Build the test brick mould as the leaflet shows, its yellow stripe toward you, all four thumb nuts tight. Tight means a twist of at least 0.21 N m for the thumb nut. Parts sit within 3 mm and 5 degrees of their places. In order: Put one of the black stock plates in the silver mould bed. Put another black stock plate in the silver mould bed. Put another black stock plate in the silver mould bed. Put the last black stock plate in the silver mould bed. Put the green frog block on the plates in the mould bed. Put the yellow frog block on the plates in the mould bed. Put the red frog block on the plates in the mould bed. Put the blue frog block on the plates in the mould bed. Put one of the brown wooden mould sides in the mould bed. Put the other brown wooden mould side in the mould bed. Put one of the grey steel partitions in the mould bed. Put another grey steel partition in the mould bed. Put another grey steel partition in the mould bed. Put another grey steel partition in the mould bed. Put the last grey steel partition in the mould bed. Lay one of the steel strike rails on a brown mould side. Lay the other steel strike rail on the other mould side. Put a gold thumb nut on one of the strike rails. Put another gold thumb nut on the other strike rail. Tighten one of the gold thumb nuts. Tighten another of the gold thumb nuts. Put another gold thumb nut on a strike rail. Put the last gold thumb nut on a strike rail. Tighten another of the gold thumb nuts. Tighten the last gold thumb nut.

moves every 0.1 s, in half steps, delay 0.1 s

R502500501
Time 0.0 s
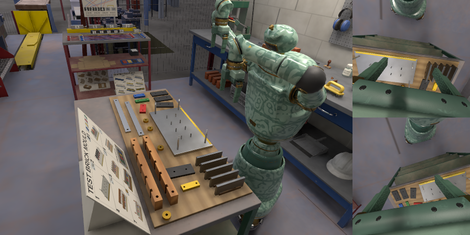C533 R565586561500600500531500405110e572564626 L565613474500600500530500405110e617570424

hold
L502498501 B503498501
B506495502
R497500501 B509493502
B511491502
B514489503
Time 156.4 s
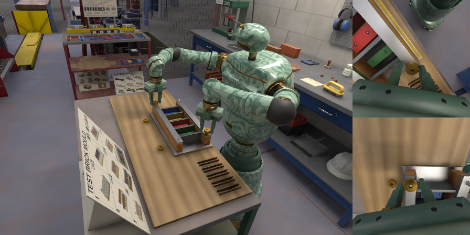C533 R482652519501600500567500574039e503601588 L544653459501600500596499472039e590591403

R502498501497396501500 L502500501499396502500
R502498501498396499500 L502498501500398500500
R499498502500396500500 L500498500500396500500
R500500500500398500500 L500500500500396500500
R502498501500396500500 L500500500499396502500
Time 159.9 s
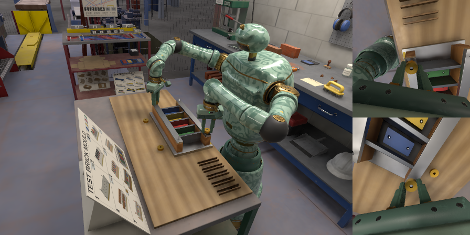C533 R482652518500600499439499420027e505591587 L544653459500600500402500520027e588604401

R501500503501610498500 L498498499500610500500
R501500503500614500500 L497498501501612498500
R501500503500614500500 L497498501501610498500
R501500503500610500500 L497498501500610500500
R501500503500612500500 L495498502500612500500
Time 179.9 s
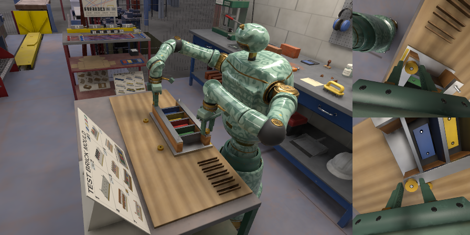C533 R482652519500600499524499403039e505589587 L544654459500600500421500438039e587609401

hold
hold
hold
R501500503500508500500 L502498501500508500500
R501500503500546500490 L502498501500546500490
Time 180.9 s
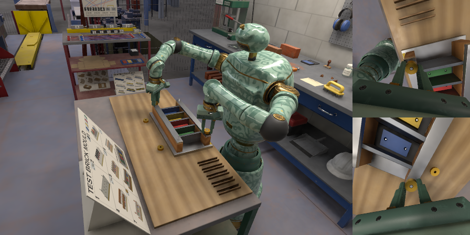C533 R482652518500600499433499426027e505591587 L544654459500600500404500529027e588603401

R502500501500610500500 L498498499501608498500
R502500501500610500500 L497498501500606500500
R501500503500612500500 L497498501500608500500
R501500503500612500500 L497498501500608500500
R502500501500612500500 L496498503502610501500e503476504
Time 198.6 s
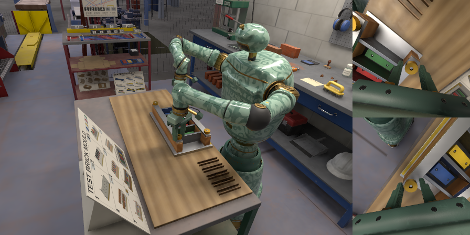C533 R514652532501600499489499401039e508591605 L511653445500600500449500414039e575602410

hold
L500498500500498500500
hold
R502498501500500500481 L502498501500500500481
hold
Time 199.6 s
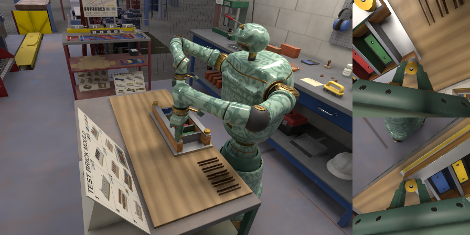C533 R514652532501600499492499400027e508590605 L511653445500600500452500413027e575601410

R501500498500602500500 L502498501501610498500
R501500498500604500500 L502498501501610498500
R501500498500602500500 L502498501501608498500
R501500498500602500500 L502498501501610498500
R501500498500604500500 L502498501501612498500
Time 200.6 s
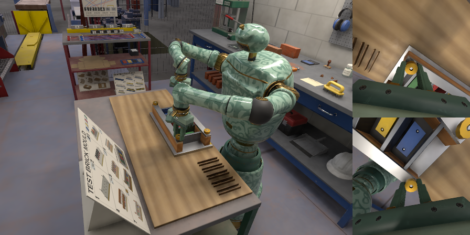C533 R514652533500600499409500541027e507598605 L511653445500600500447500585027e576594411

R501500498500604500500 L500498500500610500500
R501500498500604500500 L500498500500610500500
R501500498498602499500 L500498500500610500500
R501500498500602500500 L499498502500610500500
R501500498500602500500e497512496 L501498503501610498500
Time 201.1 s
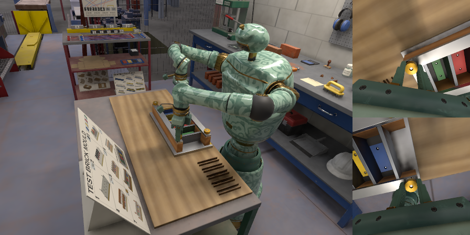C533 R514652533500600499481501598027e506603604 L511653445500600500546500589027e576591412

R501500498498604499500 L501498503501612498500
R501500498500604500500 L501498503501610498500
R501500498500602500500 L501498503501610498500
R501500498498602499500 L501498503501610498500
R501500498498602499500 L501498503501610498500
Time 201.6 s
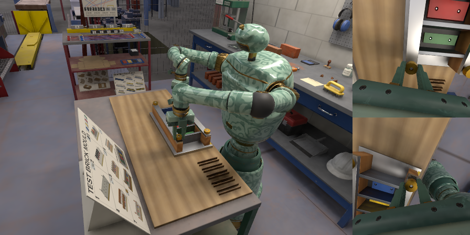C533 R514652533500600500570500572027e505607604 L511653445500600500600500504027e576589413

R501500498500604500500 L501498503501612498500
R501500498500602500500 L501498503501610498500
R501500498498604499500 L502498501501612498500
R501500498498580499500 L502498501501586498500
R501500498500538500500 L502498501499540497500
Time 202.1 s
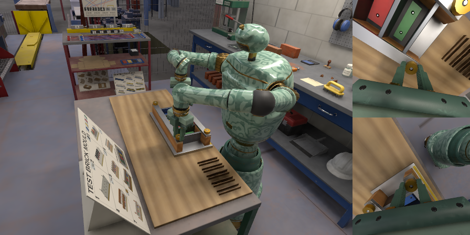C533 R514652533500600499599500486027e505613603 L511653445500600500555500417027e576587413

hold
R501500498498502499500
L502498501500500500500
hold
hold
R501500498500500500514 L502498501500500500514
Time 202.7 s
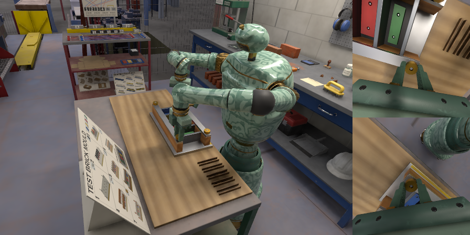C533 R514652533500600499597500476027e505613603 L511653445500600500547500412027e576587413

R501500498500500500512 L502498501500500500512
hold
hold
R502498501498476499500 L502500501500476500500
R502498501498436499500 L502500501500434500500
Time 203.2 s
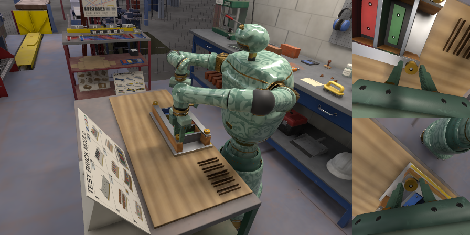C533 R514652532500600499599499483039e505613603 L511653445500600500553500415039e576587413

R502500501500406500500 L500498500500406500500
R502500501500396500500 L500498500500396500500
R500498500500396500500 L502500501500394500500
R500498500499396502500 L502500501500396500500
R502498501499396502500 L500498500497396501500
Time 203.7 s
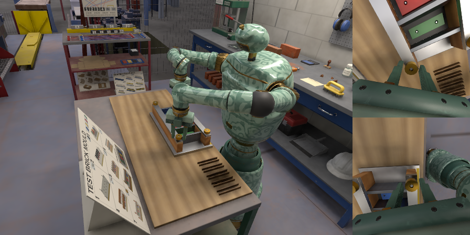C533 R514652532500600499572500570039e505607604 L511653446501600501600500493039e576589413

R502498501500398500500 L500498500497396501500
R502498501500398500500 L502500501499398502500
R500500500500396500500 L503500499500398500500
R500500500498396499500 L502500501500396500500
R500498500498398499500 L500498500499396502500
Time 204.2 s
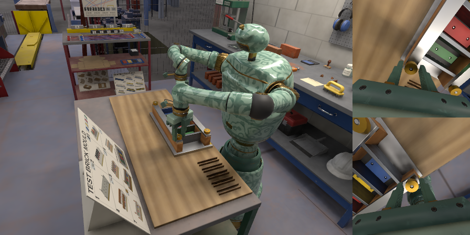C533 R514652532501600499482501598039e506602604 L511653445501600500561499579039e576591412

R501498503499398502500 L500498500499398502500
R502498501499396502500 L502500501500396500500
R500498500500396500500 L502500501500396500500
R502500501500396500500 L500498500499398502500e501502498
R502498501497398501500 L502498501499398502500
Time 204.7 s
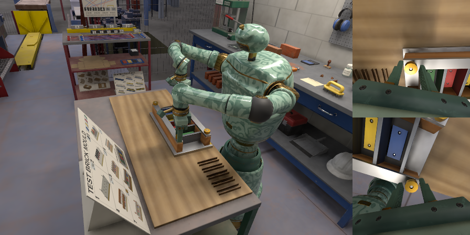C533 R514652532500600500408501540039e507598604 L511653445500600500469500595039e576593412

R502498501498396499500 L502498501500396500500
R500498500500398500500 L502500501500398500500
R500500500500396500500e504478500 L500500500500396500500
R502500501499396502500 L502498501500394500500
R502498501499396502500 L502498501497396501500
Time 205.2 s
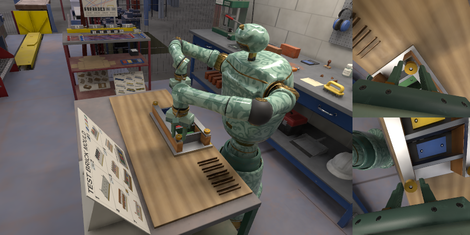C533 R514652532500600499416500446039e508593605 L511653445500600501404500526039e576596411

R500498500500396500500 L502500501498398499500
R500498500500396500500 L500500500500396500500
R502498501500398500500 L500500500499396502500
R502500501500396500500 L502498501499396502500
R500498500500396500500 L502498501500398500500
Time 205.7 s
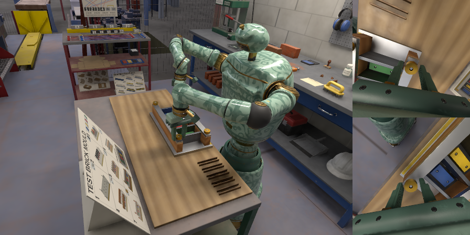C533 R514652532500600499498499400039e509590605 L511653445500600500424500435039e575599410

R500498500500396500500 L502500501500396500500
R501500498500418500500 L502500501500418500500
R502500501500460500500 L502500501500462500500
L500498500500490500500
hold
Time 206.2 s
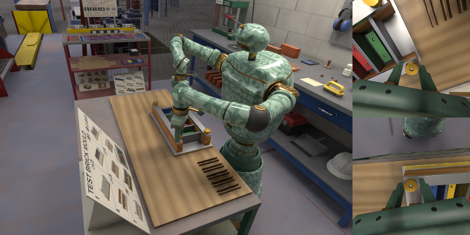C533 R514652532501600499553499415039e509588604 L511653445501600500471500404039e575602410

hold
R502498501500502500481 L502500501500502500481
hold
L502498501500500500500
hold
R501498498499508502500 L502498501500508500500
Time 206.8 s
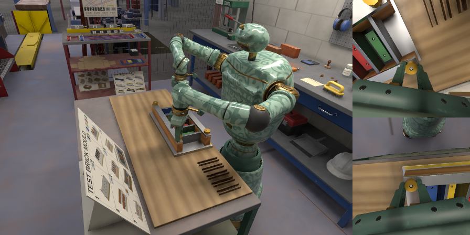C533 R514652532501600499552499414027e509588604 L511653445500600500471500404027e575602410

R501498498500546500490 L502500501500546500490
R501500498500586500500 L502500501500588500500
R501500498500608500500 L502500501500608500500
R503500499500612500500 L502500501501610498500
R503500499500612500500 L502500501501612498500
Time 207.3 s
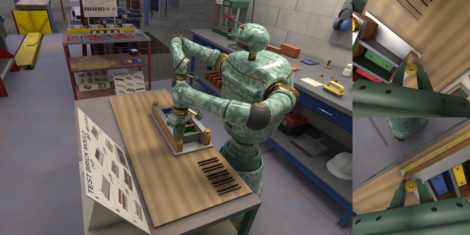C533 R514652532501600499490499401027e508591605 L511653445500600500419500442027e575599411

R501500498500612500500e498504499 L502500501501610498500
R501500498500612500500 L502498501501610498500
R502500496501612498500 L502498501501612498500
R502500496501610498500 L502498501501610498500
R502500496500612500500 L500498500501610498500
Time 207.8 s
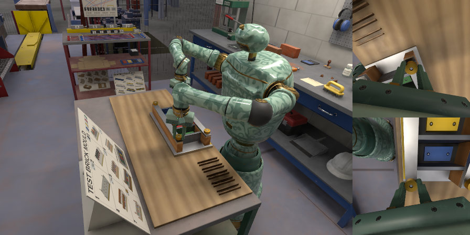C533 R514652533500600499409500459027e508594605 L511653445500600500409500541027e576595411

R502500496500612500500 L500498500501610498500
R502500496498610499500 L500498500501608498500
R500500496498610499500 L500498500500608500500
R500500496500612500500 L500500500500612500500
R500500496500612500500 L499500502500610500500
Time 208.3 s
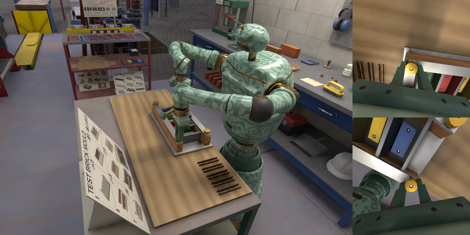C533 R514652533500600500419500558027e507598605 L511653445500600500490500599027e576592412

R499500497498612499500 L499498502500610500500
R499500497498612499500 L499498502501610498500
R499500497500610500500 L499498502501610498500
R499500497500612500500 L501498503500610500500
R499500497500614500500 L501498503500612500500
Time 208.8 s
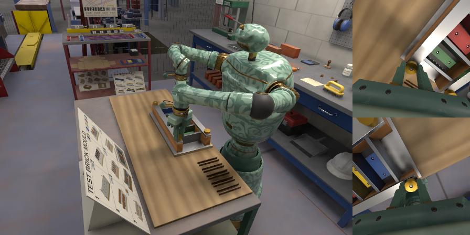C533 R515652533500600500509500600027e506604604 L511653445500600500581500559027e576590412

R499500497500612500500 L501498503501610498500
R501500498500610500500e498514499 L501498503501610498500
R501500498500610500500 L501498503501610498500
R501500498500612500500 L501498503501610498500
R501500498500612500500 L501498503501610498500
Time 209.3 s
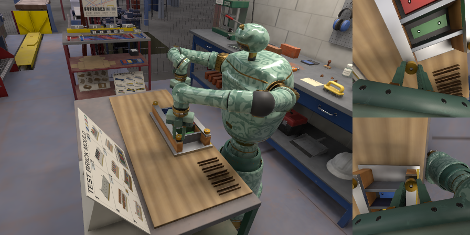C533 R514653532500600499591500542027e505609604 L511653445500600500591500460027e576588413

R501500498500604500500 L501498503501604498500
R501500498500566500500 L502498501501564498500
L502498501501522498500
hold
hold
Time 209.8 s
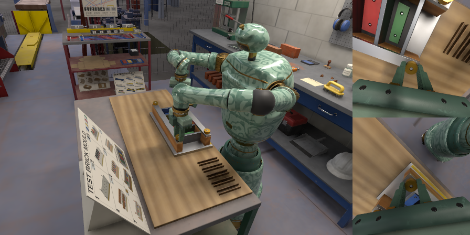C533 R514653532500600499599500483027e505612603 L511654445500600500552500415027e576587413

R503500499500502500514 L502498501500500500514
R503500499500502500512 L502498501500500500512
hold
hold
R500498500500492500500 L502500501500492500500
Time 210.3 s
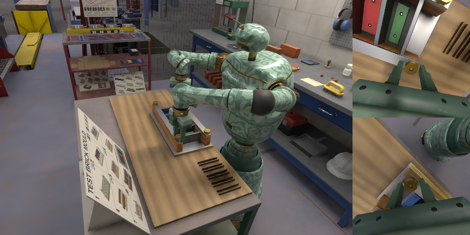C533 R514653532500600499598500482039e505612603 L511653445500600500552500415039e576587413

R500498500498456499500 L502500501500462500500
R500500500498418499500 L502498501500430500500
R501500503500398500500 L500498500500414500500
R502498501500398500500 L500500500500412500500
R502498501499396502500 L502500501500410500500
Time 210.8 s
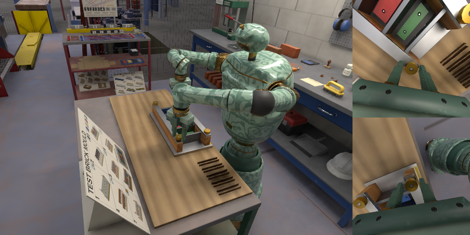C533 R514653532501600499590500543039e505608604 L511653445500600500588500453039e576588413

R500498500499396502500 L502500501500412500500
R502498501500396500500 L502498501500410500500
R500498500500396500500 L500498500497410501500
R500498500499396502500 L500500500497412501500
R502500501499396502500 L502500501500412500500
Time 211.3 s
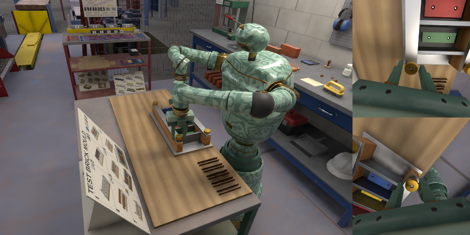C533 R514653532501600499515501599039e506603604 L511653445500600500594500534039e576590413

R502500501500396500500 L503498499502412501500
R500498500500398500500 L502498501499412502500
R500498500500396500500 L502500501499410502500
R501498503500396500500 L500498500500412500500
R502498501498398499500 L500498500500412500500
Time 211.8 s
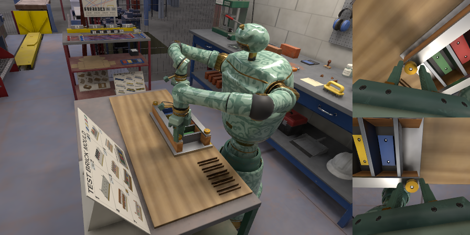C533 R514653532500600500426500567039e507598604 L511653445500600500537500593039e576592412

R500498500498396499500 L502500501500410500500
R502500501500396500500 L502500501500412500500
R502498501499398502500 L500498500500412500500
R502498501499398502500 L502498501499412502500
R500498500500396500500 L502500501497410501500
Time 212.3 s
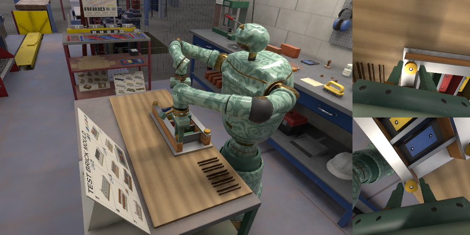C533 R514653532500600499403500476039e508594605 L511653445500600501455500589039e576594411

R500500500500396500500 L502500501498412499500e500502500
R500500500500396500500 L500498500500412500500
R502498501500396500500 L500498500500412500500
R502498501500396500500 L502498501500410500500
R502500501500398500500 L502500501499412502500
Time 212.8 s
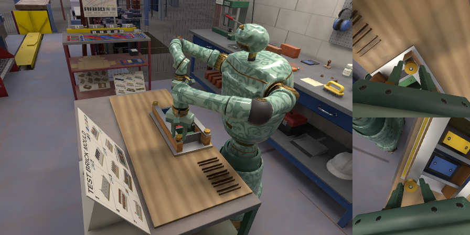C533 R514652532500600499466499406039e508591604 L511653445500600500404500526039e576596411

R500498500500396500500 L500500500499412502500
R500498500500396500500 L502500501500412500500
R502500501500402500500e505484496 L502500501500416500500
R502498501500440500500 L502498501500448500500
R500498500500478500500 L500498500
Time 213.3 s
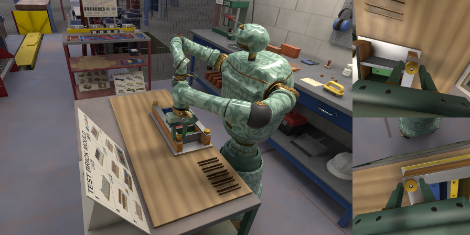C533 R514653532500600499554499416039e509588604 L511654445500600500413500450039e576599410

L500500500500498500500
hold
R502498501500502500481 L502498501500500500481
hold
hold
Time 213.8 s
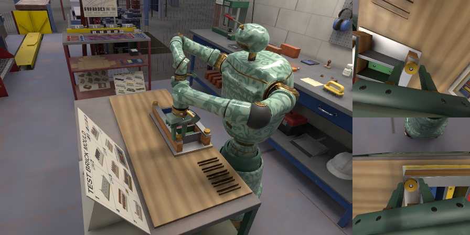C533 R514653532501600499557499418027e509588604 L511654445500600500415500447027e575599411

hold
R503498499500508500500 L502498501500508500500
R503498499500546500490 L502498501500544500490
R503498499500586500500 L502498501500582500500
R503500499500606500500 L502498501500598500500
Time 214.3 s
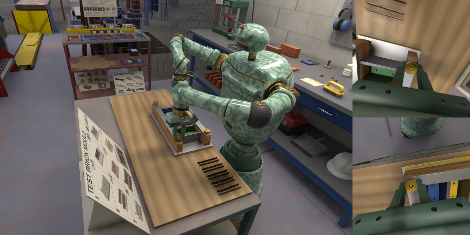C533 R514653532501600499527499404027e509589604 L511654445500600500403500477027e576598411

R503500499500612500500 L502498501500602500500
R503498499500612500500 L500498500501602498500
R504498497500612500500 L500498500501602498500
R504500497500610500500 L500498500500600500500
R504500497500612500500 L500498500500602500500
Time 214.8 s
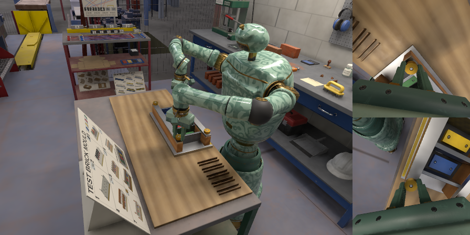C533 R514653533500600499430500428027e508593605 L511654445500600500425500567027e576595411

R502500496500610500500e497508501 L500498500500602500500
R503500495500610500500 L500498500500602500500
R503500495500612500500 L500498500501602498500
R500500496498612499500 L499498502501602498500
R500500496498612499500 L499498502500602500500
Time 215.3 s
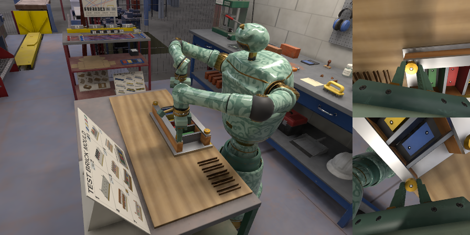C533 R514653533500600500403500524027e507596605 L512654445500600500512500599027e576592412

R500500496498612499500 L499498502500602500500
R500500496498612499500 L499498502500604500500
R498500495498612499500 L499498502500602500500
R498500495498614499500 L501498503501602498500
R497500496500612500500e496514498 L501498503501602498500
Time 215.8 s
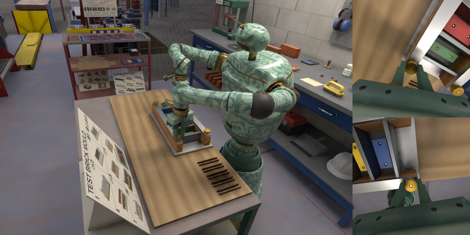C533 R515653533500600500472500596027e506601605 L511654445500600500588500547027e576590413

R497500496500612500500 L501498503501604498500
R499500497500612500500 L501498503501604498500
R498500499500612500500 L501498503501602498500
R498500499500612500500 L501498503501600498500
R498500499500612500500 L501498503501602498500
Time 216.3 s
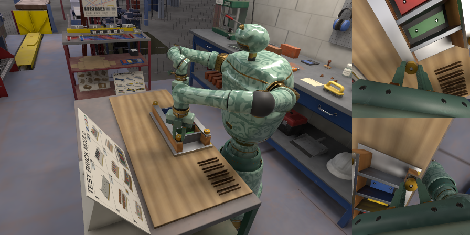C533 R515653532500600499569500572027e506606604 L511654445499600500589501454027e576588413

R500500500500612500500 L501498503499602497500
R500500500500612500500 L504498502499602497500
R500500500500604500500 L504498502499596497500
R502500501500564500500 L504498502499558497500
R502500501 L504498502499520497500
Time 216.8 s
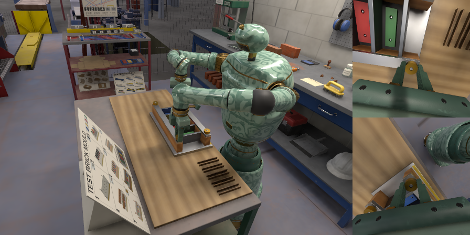C533 R514653532500600499599500490027e505612603 L511654445500600500525500403027e576587414

hold
hold
R502500501500500500514 L502498501500498500515
R502500501500500500512 L502498501500498500512
hold
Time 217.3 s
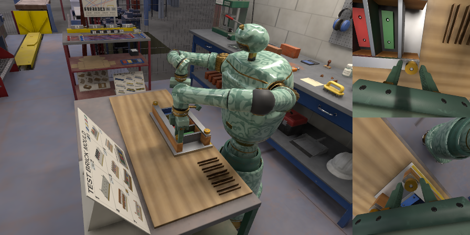C533 R514653532500600499599500489039e505612603 L511654445500600500524500403039e576587414

hold
R500498500500492500500 L502500501500492500500
R502498501500456500500 L502498501500456500500
R502498501500418500500 L502498501500418500500
R502498501500400500500 L500498500500400500500
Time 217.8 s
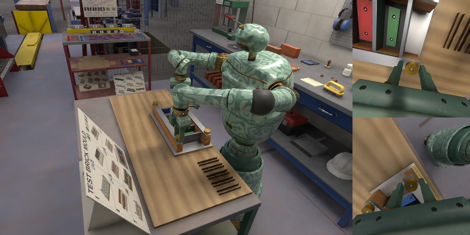C533 R514653532500600499598500521039e505610604 L511654446500600500554500416039e576587414

R500500500500398500500 L500500500500398500500
R500500500500396500500 L503500499500396500500
R502498501500398500500 L503500499500396500500
R502498501499396502500 L502498501499396502500
R500498500497396501500 L501498503499396502500
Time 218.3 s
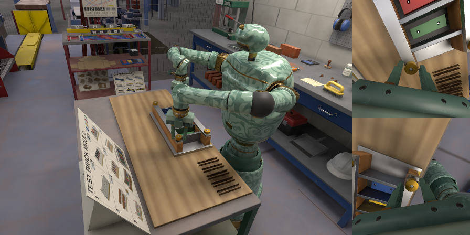C533 R514653532500600499537500593039e506605604 L511654445500600500600500498039e576589413

R500498500498396499500 L502498501500398500500
R500498500500396500500 L500500500500398500500
R502498501499398502500 L500500500500398500500
R502498501499398502500 L502498501500396500500
R502500501500398500500 L502498501499396502500
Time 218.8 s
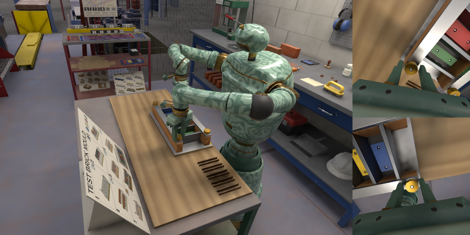C533 R514653532500600499444501583039e506600605 L511654445500600500558499581039e576591412

R500500500500396500500e504476500 L500500500497396501500e500500500
R500498500500396500500 L501500498500396500500
R502498501499396502500 L502498501500396500500
R502498501498396499500 L502500501500396500500
R500498500500396500500 L502500501499396502500
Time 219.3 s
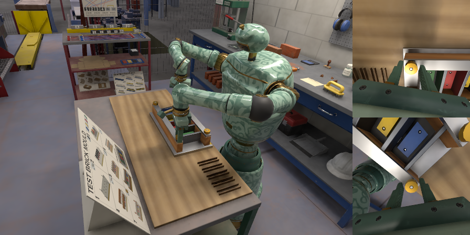C533 R514653532501600499400501499039e507595605 L511654445500600500465500594039e576593412

R500498500500396500500 L500498500499396502500
R502500501500396500500 L502498501500396500500
R502498501500396500500 L502498501500396500500
R502498501500396500500 L500500500500396500500
R500498500498396499500 L500500500500396500500
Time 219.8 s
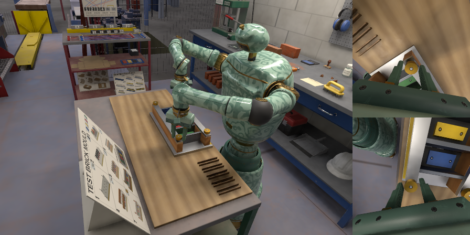C533 R514653532500600500445500416039e508591604 L511654445500600500402500522039e576596411

R500500500498396499500 L502500501500396500500
R500500500499396502500 L502498501498396499500
R502498501499396502500 L502498501498398499500
R502498501500396500500 L502498501499398502500
R502500501500404500500 L500500500499402502500
